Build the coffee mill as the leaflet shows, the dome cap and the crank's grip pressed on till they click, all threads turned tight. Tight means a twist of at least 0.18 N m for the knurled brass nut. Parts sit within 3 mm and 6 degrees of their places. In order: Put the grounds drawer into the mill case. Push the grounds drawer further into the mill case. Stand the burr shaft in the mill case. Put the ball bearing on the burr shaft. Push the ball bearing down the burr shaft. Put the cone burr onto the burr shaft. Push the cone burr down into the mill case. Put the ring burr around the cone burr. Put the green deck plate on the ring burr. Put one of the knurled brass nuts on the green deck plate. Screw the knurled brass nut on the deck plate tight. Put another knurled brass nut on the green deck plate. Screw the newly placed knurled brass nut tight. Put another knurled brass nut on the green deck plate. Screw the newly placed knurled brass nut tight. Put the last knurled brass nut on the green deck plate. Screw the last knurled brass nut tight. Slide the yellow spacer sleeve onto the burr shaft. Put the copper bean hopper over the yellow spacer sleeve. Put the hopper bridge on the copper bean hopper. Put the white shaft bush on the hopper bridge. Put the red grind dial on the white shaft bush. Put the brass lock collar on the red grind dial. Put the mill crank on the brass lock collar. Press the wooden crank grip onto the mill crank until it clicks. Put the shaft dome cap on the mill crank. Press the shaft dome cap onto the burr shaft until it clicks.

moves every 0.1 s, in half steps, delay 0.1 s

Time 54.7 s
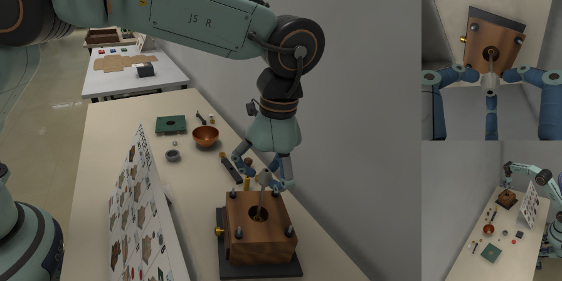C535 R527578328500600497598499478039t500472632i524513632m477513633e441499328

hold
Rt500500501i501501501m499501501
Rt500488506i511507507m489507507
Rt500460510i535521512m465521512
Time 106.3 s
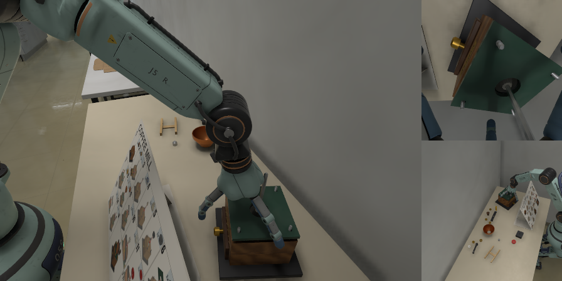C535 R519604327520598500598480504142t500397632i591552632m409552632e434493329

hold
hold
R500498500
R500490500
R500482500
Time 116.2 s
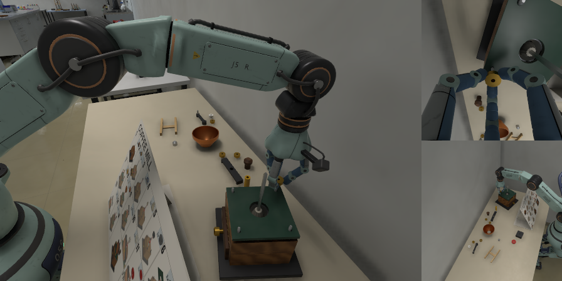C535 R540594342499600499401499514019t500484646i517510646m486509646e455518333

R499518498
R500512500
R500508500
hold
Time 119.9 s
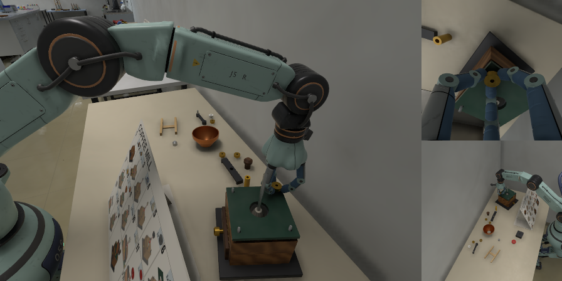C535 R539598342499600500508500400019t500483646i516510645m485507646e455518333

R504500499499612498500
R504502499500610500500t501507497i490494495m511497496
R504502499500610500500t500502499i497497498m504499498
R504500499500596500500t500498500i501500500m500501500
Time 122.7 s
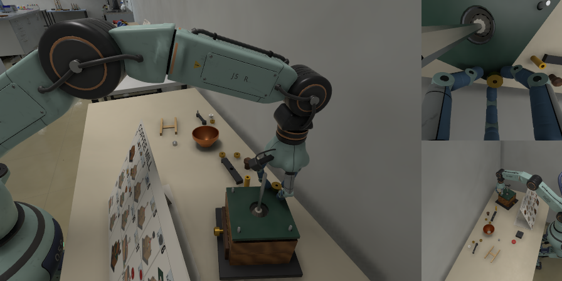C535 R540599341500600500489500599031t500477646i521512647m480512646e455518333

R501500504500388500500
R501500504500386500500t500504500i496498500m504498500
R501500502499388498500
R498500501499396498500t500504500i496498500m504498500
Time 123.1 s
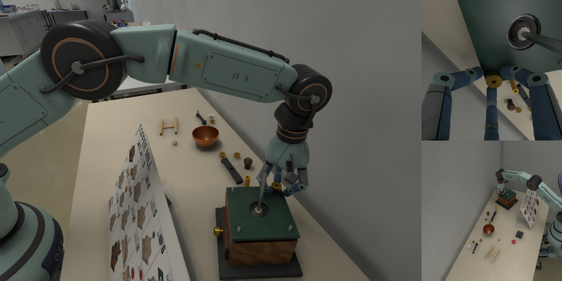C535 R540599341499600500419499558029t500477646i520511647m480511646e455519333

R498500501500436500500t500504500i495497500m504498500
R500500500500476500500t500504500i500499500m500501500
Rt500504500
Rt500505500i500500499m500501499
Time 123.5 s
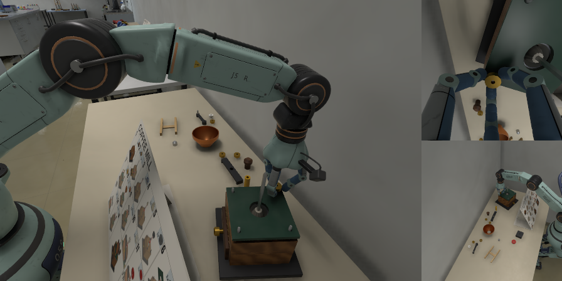C535 R540599342500600500401500512022t500483646i517510647m482509647e455518333

R502500499500508500500t500502499i494496498m506497498
R500500500500546500500t500505497i488493495m512493495
R499500498500588500500t500509495i483490492m516491492
R501500498500610500500i484492492
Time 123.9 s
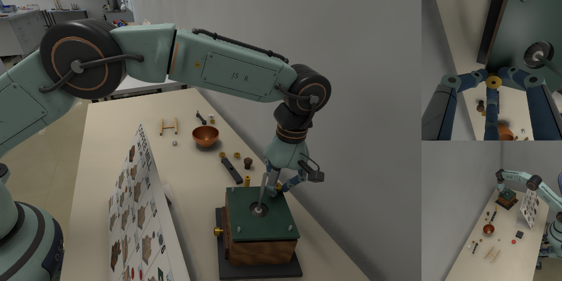C535 R540599341500600500403500526020t500485646i517509647m483509646e455518333

R501500498500610500500t500509495m513492493
R501500498500610500500i484493492
R501500498500612500500
R501498498500612500500
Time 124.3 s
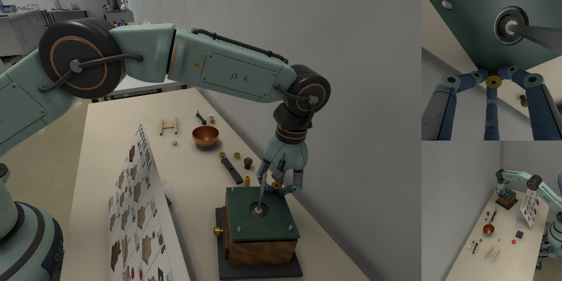C535 R540599341500600500453500588019t500485646i517509647m484509646e455518333

R501498498500610500500
R501500498500612500500
R501498498500610500500i482495492m511492494
R499498498500612500500
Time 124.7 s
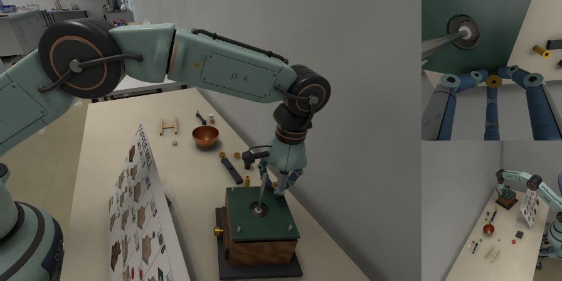C535 R539599341499600500534500594019t500485646i518508647m485509646e455518333

R499500498499612498500
R501500498499610498500
R501498498500610500500
R501498498500612500500
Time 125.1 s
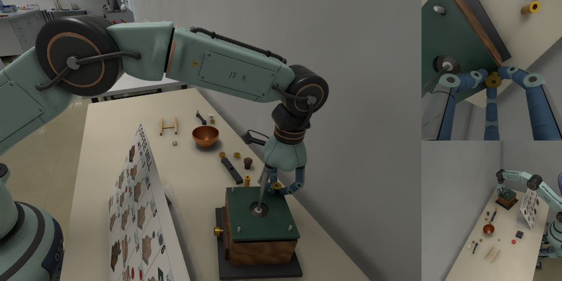C535 R539599341500600500593500538019t500485646i518509647m485508646e455517333

R501500498500610500500
R501498498500610500500i481496492m510493495
R501498498500612500500
R501500498500610500500
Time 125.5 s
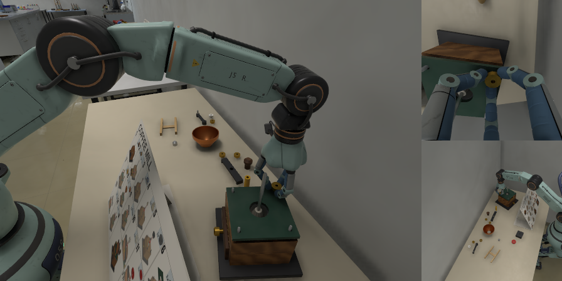C535 R539599341499600500590501456019t500484646i517508647m485507646e455517333

R501498498500612500500
R501498498500614500500
R501500498500610500500
R501498498500612500500t501511495i485495492m513496494
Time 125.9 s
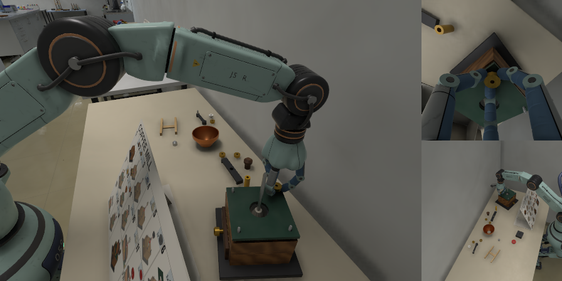C535 R539599342500600501529501404019t500484646i515509647m483506646e455517333

R501498498498612501500
R501500498498610501500
R501498498500612500500t500508497i489495495m511497496
R501498498500612500500t500502499i496498499m504499499
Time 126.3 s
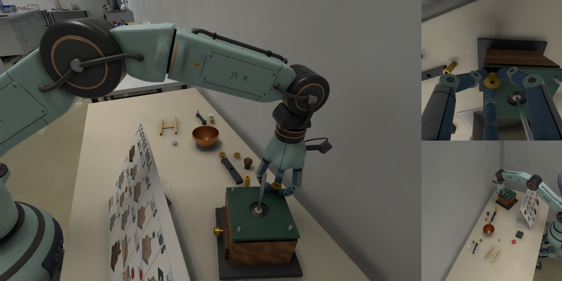C535 R539599342499600500448500415019t500484646i515510646m483507646e455518333

R501498498500598500500t500498500i501500500m499500500
R499500498500518500500t500496500i502502500m497501500
R500500500500436500500t500495500i503503500m496501500
R498500501500398500500i503502500
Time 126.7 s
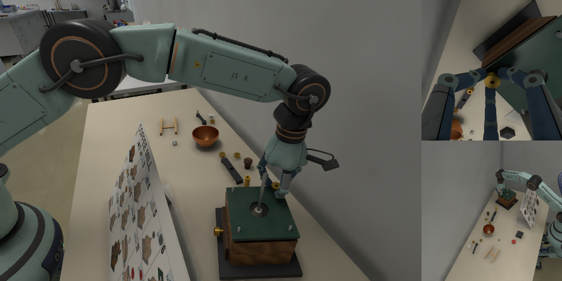C535 R540599341499600500411500454023t500481646i517510647m481508647e455518333

R498500501500390500500
R498500501499388498500m500502499
R498500499500390500500t500499500m501502499
R498500499500390500500i501500500m501502500
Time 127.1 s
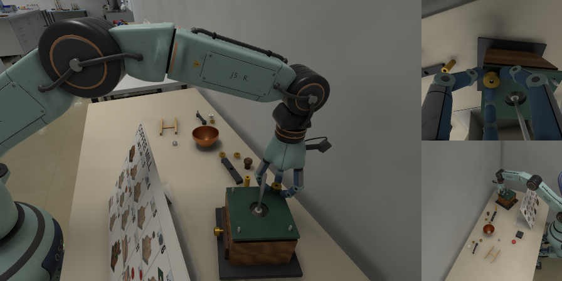C535 R539599342500600500471500404030t500478646i519512647m478509647e455518333

R499500498500390500500m501502500
R499500498500388500500
R499500498500388500500
R499500498500388500500
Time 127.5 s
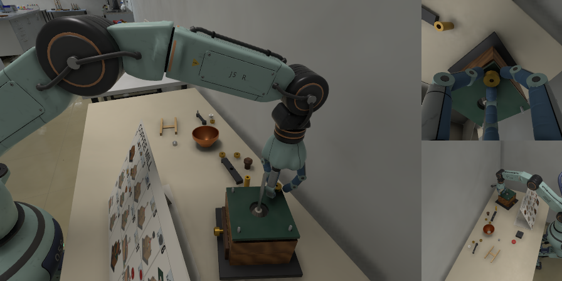C535 R539599341500600500551500414030t500477646i520512647m480511647e455517333

R499500498500390500500
R501500498500388500500
R501500498500388500500
R502500499500388500500
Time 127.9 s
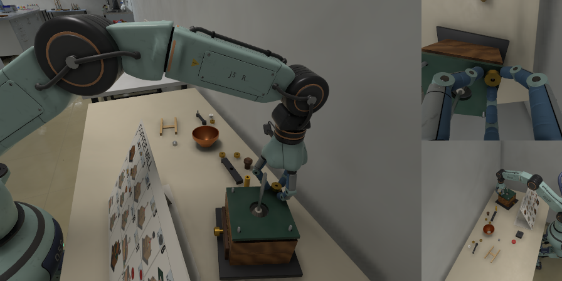C535 R539599341500600500598500480030t500477646i520512647m480512646e454517333

R502500499498390501500t500499500
R502500499498388501500
R502500499500390500500
R502500499500388500500
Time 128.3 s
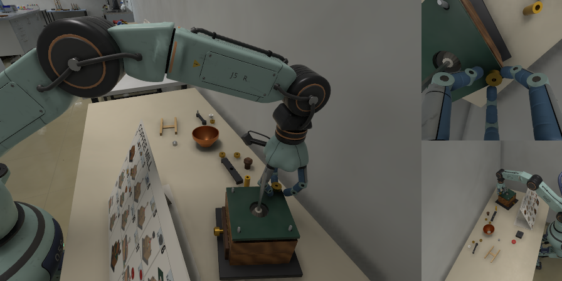C535 R539599341500600500580500560031t500476646i520512647m480512646e455518333

R502500499500390500500i500499499
R501500502500392500500
R501500502500388500500
R502500501500390500500i499499500
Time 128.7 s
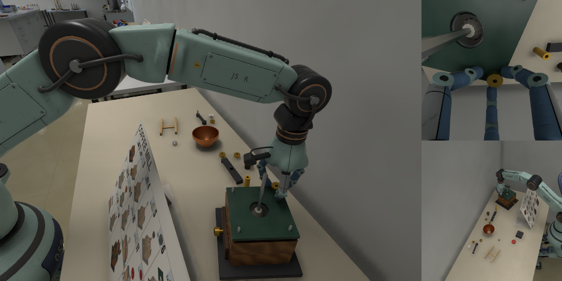C535 R540599341500600500509500600032t500476646i521512647m480512646e455518333

R502500501500390500500
R501500502500390500500
R499500502500388500500t500504500i496498500m504498500
R499500502500388500500i496498500
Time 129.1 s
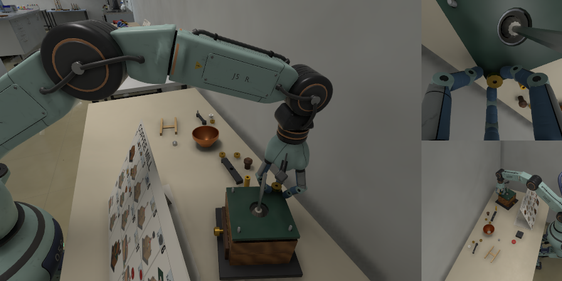C535 R540599341499600500433499574031t500476646i520512647m480512646e456519333

R499500502499398498500t500504500i496498500m504498500
R501500502499436498500t500504500i496497500m500499500
R500500500500476500500t500504501i500499500m500501500
Rt500504500
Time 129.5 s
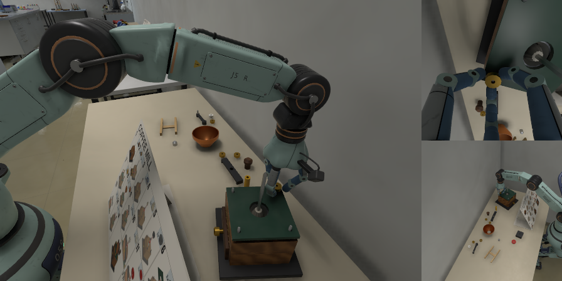C535 R540599342500600500401500514024t500481646i517511647m482510647e455518333

Rt500505500
R500500500500508500500t500501499i497498499m503499499
R500500500500546500500t500504498i491495496m508495497
R501500498500588500500t500508496i486492493m513492494
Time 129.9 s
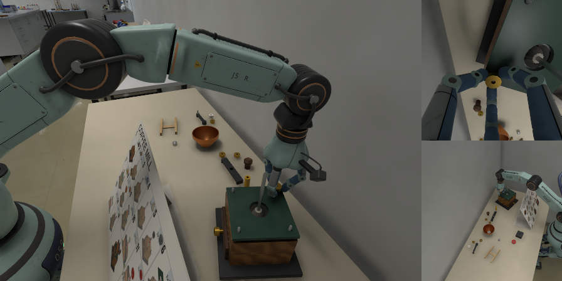C535 R540599341500600500401500513023t500485647i518511647m481511647e455518333

R501500498500608500500t500511495i483492492m514491493
R501500498500610500500i483493492
R499500498500610500500
R499500498500610500500
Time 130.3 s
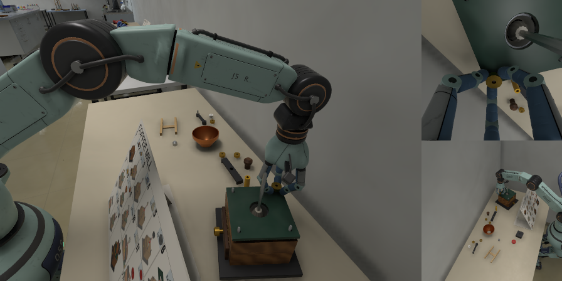C535 R540599341500600500436500577019t500486646i518509647m484510646e455519333

R499500498500614500500
R501500498500610500500
R502500499500610500500
R502500499500610500500
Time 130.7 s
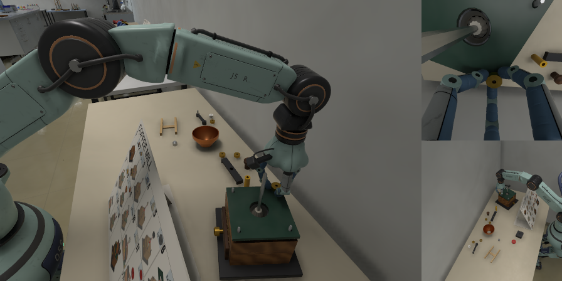C535 R539599341499600500515500599019t500486646i518509647m485509646e455518333

R500498500500610500500i482495492m510492494
R499498498499612498500
R502500499499612498500
R502500499500610500500i481496491
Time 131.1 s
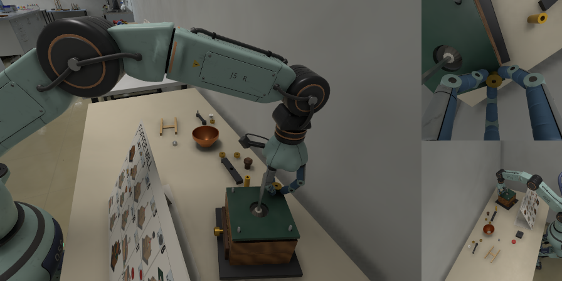C535 R539599341499600500583501555018t500486646i519509647m485509646e455517333

R502498499500610500500
R501498498500610500500
R501498498499612498500
R503498497499610498500
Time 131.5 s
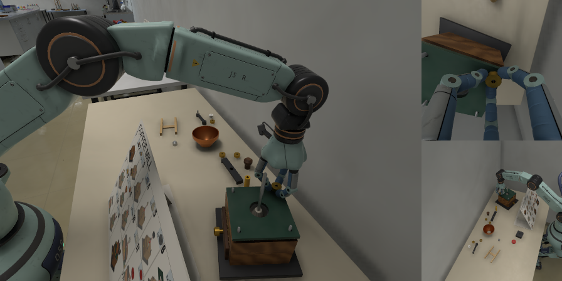C535 R539599341499600500597501476018t500485646i518509647m485507646e455517333

R503498497500612500500t501510495i481495492m510495495
R503498497500610500500
R501498498500612500500
R501498498500612500500t501511495i484495492m512497495
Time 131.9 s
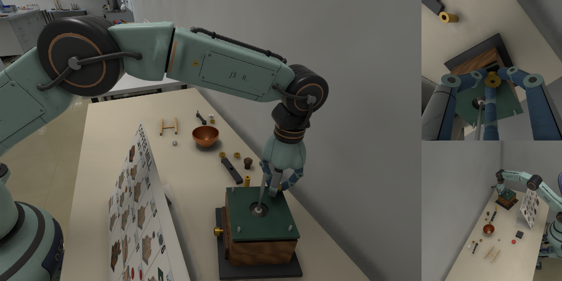C535 R539599342499600500548500412019t500484647i516509647m484507646e455517333

R501500498500614500500
R501500498500612500500
R501498498500610500500
R501498498498610501500t501508496i488495495m509497496
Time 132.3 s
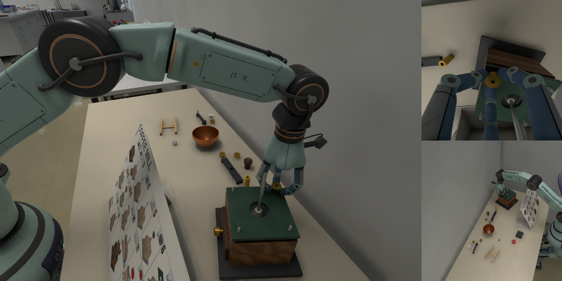C535 R539599342500600501466500406019t500484646i516510647m484507646e455518333

R501498498498610501500t500503499i496498499m503499499
R501498498500594500500t500499500i501500500m499500500
R499500498500518500500t500496500i503501500m498501500
R499500498500438500500t500495499i504503499m496502499
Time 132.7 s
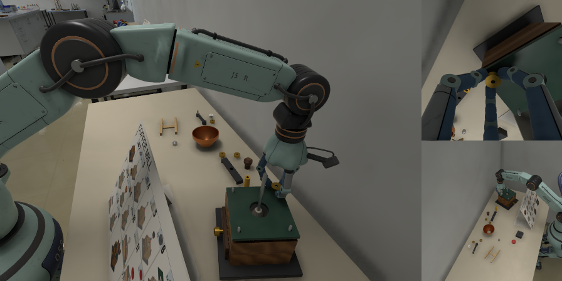C535 R540599342500600500410500457021t500484647i517510647m482508647e455518333

R498500499500398500500t500493499i504503499m496504499
R498500499500388500500t500495500i502501500m497504500
R498500501500390500500m500502500
R498500501500388500500
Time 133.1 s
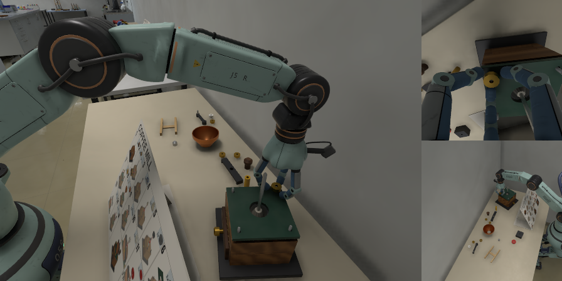C535 R539599341499600500451500413032t500477646i521512646m478511646e455518333

R498500499500388500500
R499500498500390500500
R499500498500388500500
R499500498500388500500
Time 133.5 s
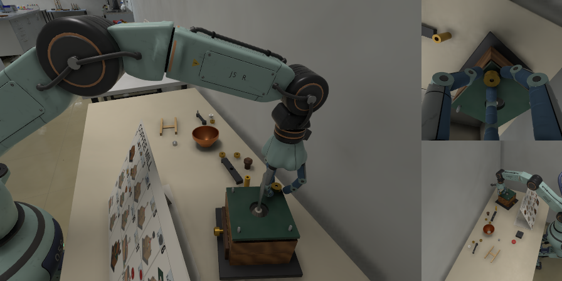C535 R539599341500600500532500405032t500476646i521512647m479512646e455517333

R499500498500390500500
R501500498500388500500
R501500498500390500500
R501500498500388500500
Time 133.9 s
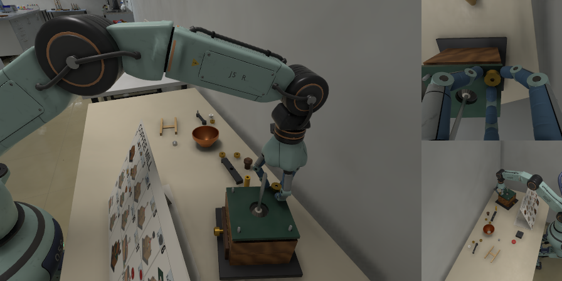C535 R539599341500600500592500460032t500476646i521512647m479512646e454517333

R502500499500388500500
R502500499500388500500
R502500499498388501500t500501500
R502500499498390501500
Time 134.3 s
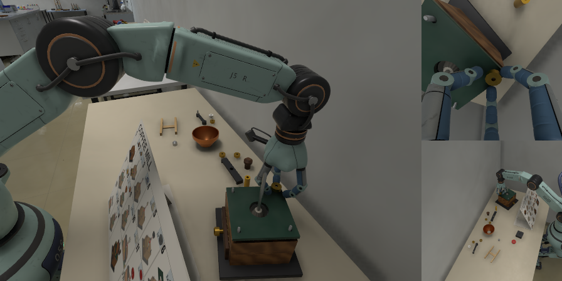C535 R539599341500600500591500542032t500476646i521512647m479512646e455517333

R501500502500388500500
R502500499500390500500
R502500499500390500500
R502500501500390500500
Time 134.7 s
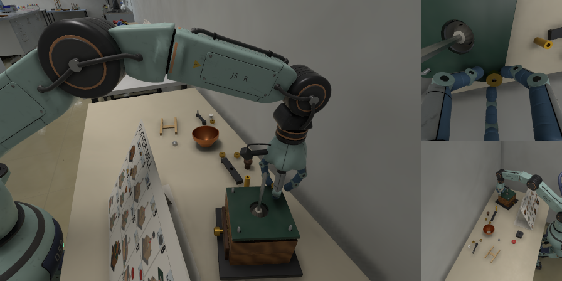C535 R540599341500600500529500596032t500477646i521512647m479512646e455518333

R501500502500388500500
R501500502500388500500
R501500502500390500500
R501500502500388500500t500504500i495497499m504499500
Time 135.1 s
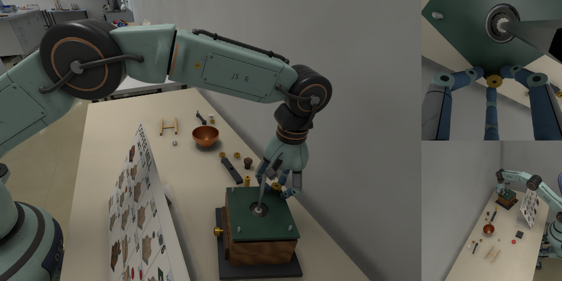C535 R540599341499600500449500586032t500477646i521512647m479512646e455519333

R499500502500388500500
R499500502500396500500t500504501i495497500m503498501
R499500502499436498500t500504500i500500501m503498500
Rt500505500i501500500m499500500
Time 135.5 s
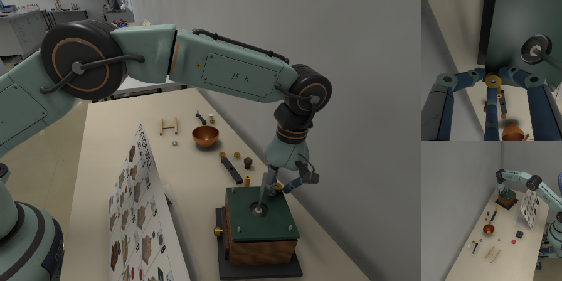C535 R540599341499600500402499522025t500481647i517511647m481511647e455519333

R502500499t500506500
R502500499500500500500t500501499i497498498m502499499
Rt500503498i491495497m508496497
R500500500500508500500t500507495i486492494m513493494
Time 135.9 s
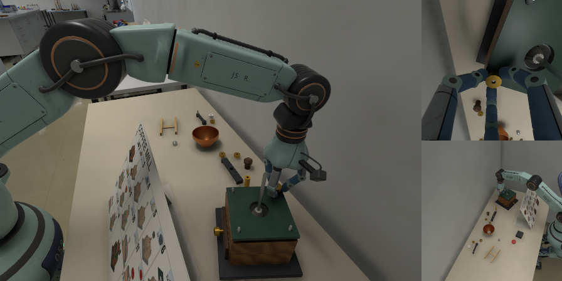C535 R540599341500600500401500512023t500485647i518511647m481511647e455518333

R499500498500546500500t500510495i485491493m515492493
R501500498500588500500
R501498498500608500500i486494493
R501498498500610500500i485494493
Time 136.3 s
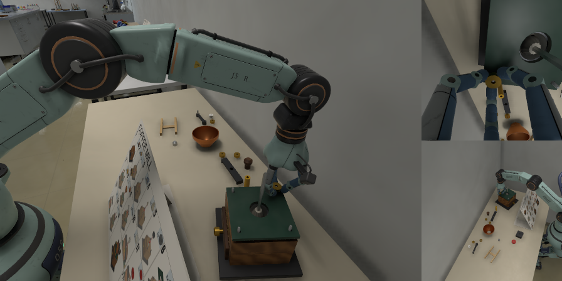C535 R540599341500600500411500545019t500486645i517508647m483510646e455518333

R501500498500612500500m513492493
R501500498500610500500
R499498498500612500500
R502498499500612500500i483494492m512491493
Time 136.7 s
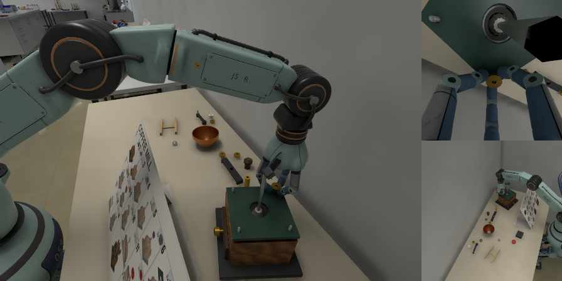C535 R540599341499600500472500596019t500486645i518508647m483510646e455519333

R502498499499612498500
R501498498499612498500
R502498499500610500500i482496492m511494495
R502498499500610500500
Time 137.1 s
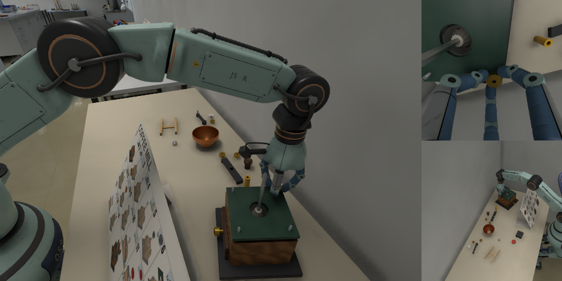C535 R539599341499600500553501585018t500486645i519507647m484507645e455518333

R502498499499614498500
R501498498499612498500
R501500498499612498500
R503500497500610500500
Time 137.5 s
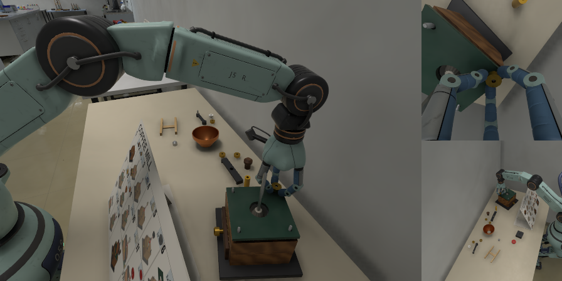C535 R539599341499600500599501517019t500485646i519508647m484507645e455517333

R503498497500612500500i481497492m510496496
R503498497500612500500
R501498498499614498500
R501500498499612498500
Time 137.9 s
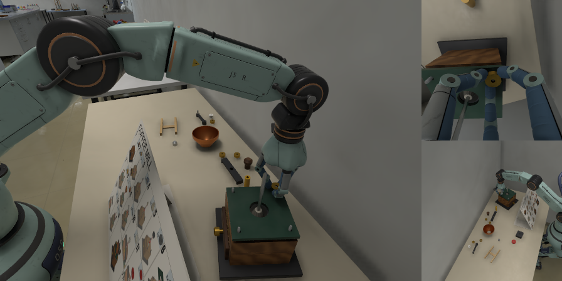C535 R539599342499600500579501439019t500485646i518508647m484506646e455517333

R503500497500612500500
R503498497500612500500i482496492m512497495
R501498496500614500500
R501498496500612500500
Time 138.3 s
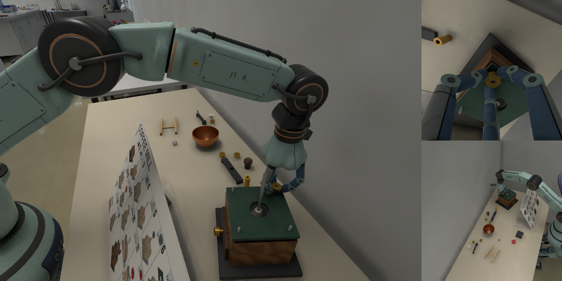C535 R539599342500600500508500400019t500485646i517508647m483506646e455518333

R501498496500612500500
R501498496500612500500t501507497i487496494m510498496
R501498496500614500500t500502499i496499498m504500499
R501498498500596500500t500499500i501501500m499500500
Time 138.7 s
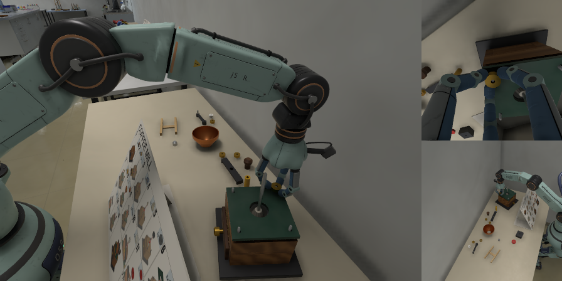C535 R540599342500600500431500428019t500485646i517508647m482506646e455518333

R499500498500518500500t500497500i503502500m498501500
R498500499500434500500t500495500i504503500m496502500
R498500499500396500500
R498500501500388500500i502501500
